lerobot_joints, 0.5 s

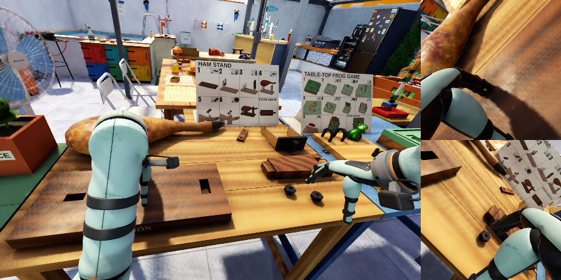R joints 1 94 47 133 115 -98 76, 443 -343 127, 0 0 -100, 100 0 0, 81, tips 13 -10 103, 18 89 104, 3 90 105. L joints 76 -14 5 95 51 -163 84, 597 25 55, -14 0 -99, -99 0 14, 81, tips 13 10 103, 18 -89 104, 2 -88 106. Torso joints 91. Base. Head -15 13. Camera 273 -26 402, 80 -25 -54, -24 -97 9
{"right_j1.pos": 0.8, "right_j2.pos": 93.6, "right_j3.pos": 46.9, "right_j4.pos": 133.1, "right_j5.pos": 114.5, "right_j6.pos": -98.0, "right_j7.pos": 76.5, "right_grip.pos": 100, "right_thumb_x.pos": 12.6, "right_thumb_y.pos": -10.4, "right_thumb_z.pos": 103.3, "right_index_x.pos": 17.8, "right_index_y.pos": 89.0, "right_index_z.pos": 104.3, "right_middle_x.pos": 3.4, "right_middle_y.pos": 89.6, "right_middle_z.pos": 105.3, "left_j1.pos": 76.1, "left_j2.pos": -14.0, "left_j3.pos": 5.4, "left_j4.pos": 95.1, "left_j5.pos": 51.1, "left_j6.pos": -162.7, "left_j7.pos": 84.2, "left_grip.pos": 100, "left_thumb_x.pos": 12.8, "left_thumb_y.pos": 10.4, "left_thumb_z.pos": 103.3, "left_index_x.pos": 17.8, "left_index_y.pos": -89.0, "left_index_z.pos": 104.3, "left_middle_x.pos": 2.5, "left_middle_y.pos": -87.7, "left_middle_z.pos": 105.8, "t1.pos": 91.2, "forward.pos": 0.0, "left.pos": 0.0, "turn_left.pos": 0.0, "pan.pos": -15.0, "tilt.pos": 13.0}

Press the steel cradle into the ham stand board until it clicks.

{"right_j1.pos": 0.7, "right_j2.pos": 93.4, "right_j3.pos": 47.2, "right_j4.pos": 133.4, "right_j5.pos": 114.7, "right_j6.pos": -98.3, "right_j7.pos": 76.7, "right_grip.pos": 100, "right_thumb_x.pos": 12.6, "right_thumb_y.pos": -10.3, "right_thumb_z.pos": 103.3, "right_index_x.pos": 17.8, "right_index_y.pos": 89.0, "right_index_z.pos": 104.3, "right_middle_x.pos": 3.4, "right_middle_y.pos": 89.6, "right_middle_z.pos": 105.3, "left_j1.pos": 81.0, "left_j2.pos": -5.8, "left_j3.pos": -2.5, "left_j4.pos": 94.8, "left_j5.pos": 49.8, "left_j6.pos": -142.6, "left_j7.pos": 81.5, "left_grip.pos": 100, "left_thumb_x.pos": 12.8, "left_thumb_y.pos": 10.3, "left_thumb_z.pos": 103.3, "left_index_x.pos": 17.8, "left_index_y.pos": -89.0, "left_index_z.pos": 104.3, "left_middle_x.pos": 3.6, "left_middle_y.pos": -89.8, "left_middle_z.pos": 104.9, "t1.pos": 91.4, "forward.pos": 0.0, "left.pos": 0.0, "turn_left.pos": 0.0, "pan.pos": -15.0, "tilt.pos": 13.1}
